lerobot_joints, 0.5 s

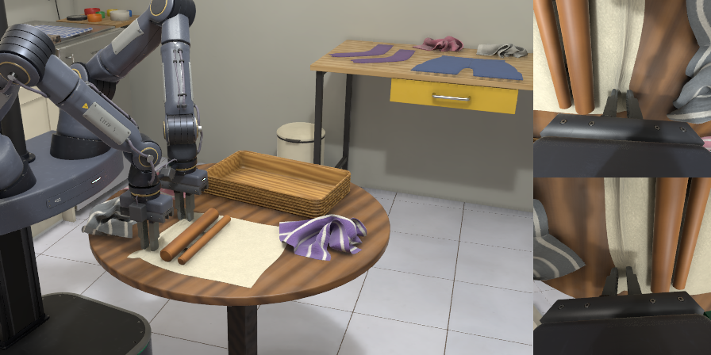R joints -3 53 16 103 -51 43 -37, 447 -84 13, 0 0 -100, 100 7 0, 14. L joints -9 52 8 105 -45 39 -33, 438 78 13, 0 1 -100, -100 -6 0, 15. Torso joints 439. Camera 1275 -1134 731, -42 82 -39, 89 45 0
{"right_j1.pos": -2.5, "right_j2.pos": 52.7, "right_j3.pos": 15.7, "right_j4.pos": 103.2, "right_j5.pos": -51.4, "right_j6.pos": 42.6, "right_j7.pos": -37.2, "right_grip.pos": 13, "left_j1.pos": -9.3, "left_j2.pos": 51.7, "left_j3.pos": 8.4, "left_j4.pos": 104.6, "left_j5.pos": -45.0, "left_j6.pos": 38.7, "left_j7.pos": -32.6, "left_grip.pos": 13, "t1.pos": 438.9}

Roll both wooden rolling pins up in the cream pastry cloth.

{"right_j1.pos": -2.3, "right_j2.pos": 52.8, "right_j3.pos": 15.7, "right_j4.pos": 103.2, "right_j5.pos": -51.4, "right_j6.pos": 42.6, "right_j7.pos": -37.5, "right_grip.pos": 2, "left_j1.pos": -9.4, "left_j2.pos": 51.7, "left_j3.pos": 8.0, "left_j4.pos": 104.9, "left_j5.pos": -45.2, "left_j6.pos": 38.1, "left_j7.pos": -32.0, "left_grip.pos": 0, "t1.pos": 438.6}
